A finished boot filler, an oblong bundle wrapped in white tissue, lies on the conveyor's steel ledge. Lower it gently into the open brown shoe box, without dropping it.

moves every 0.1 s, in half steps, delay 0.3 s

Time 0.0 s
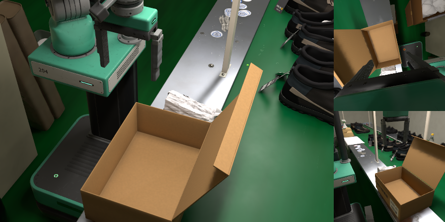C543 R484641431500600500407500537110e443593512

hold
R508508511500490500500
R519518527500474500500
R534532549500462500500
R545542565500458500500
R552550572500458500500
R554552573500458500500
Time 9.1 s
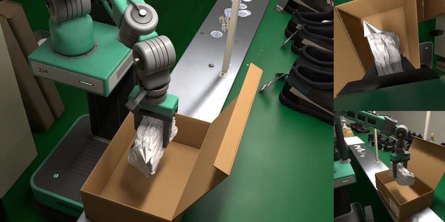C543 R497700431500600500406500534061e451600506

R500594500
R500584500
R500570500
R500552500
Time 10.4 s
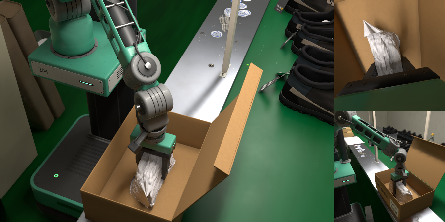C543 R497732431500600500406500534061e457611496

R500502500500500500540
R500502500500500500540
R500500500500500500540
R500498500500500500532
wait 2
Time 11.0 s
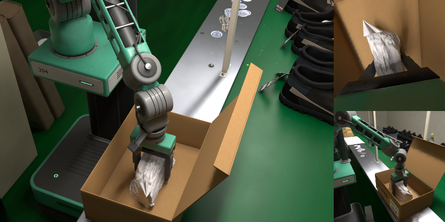C543 R497733431500600500406500534082e457612496

hold
hold
R500486500
R500462500
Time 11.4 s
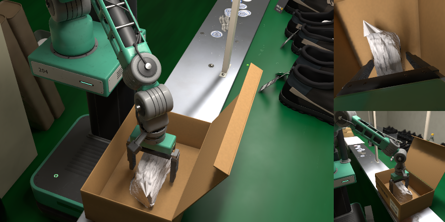C543 R497733431500600500406500534110e457611496

R500430500
R500402500
R500386502
R501380506
R505382517
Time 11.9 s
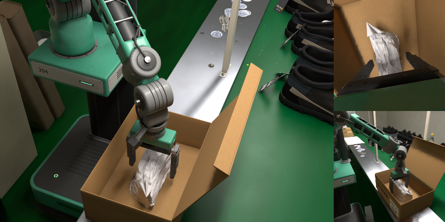C543 R497726431500600500406500534110e456609499

R513388534
R517402548
R518422552
R514450540
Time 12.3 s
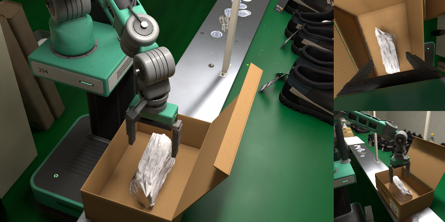C543 R497704432500600499406500534110e451600506

R508478521
R503494506
hold
hold
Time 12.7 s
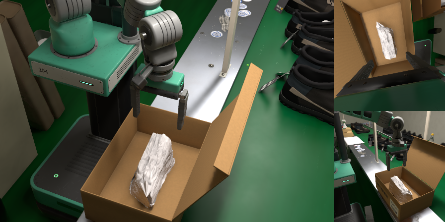C543 R500688441500600499406500534110e449594515

hold
hold
hold
hold
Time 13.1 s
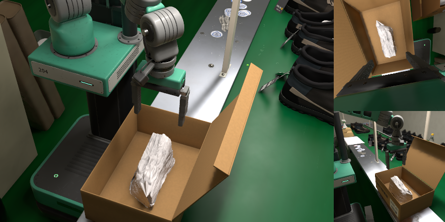C543 R501687442500600500406500534110e449594515

hold
hold
hold
hold
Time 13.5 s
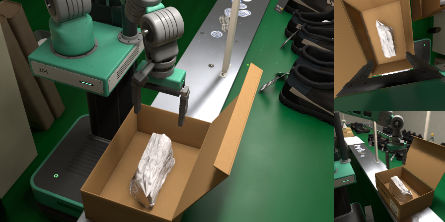C543 R501687442500600500406500534110e449594515

hold
hold
hold
hold
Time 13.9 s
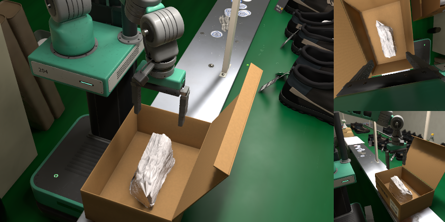C543 R501687442500600500406500534110e449594515

done
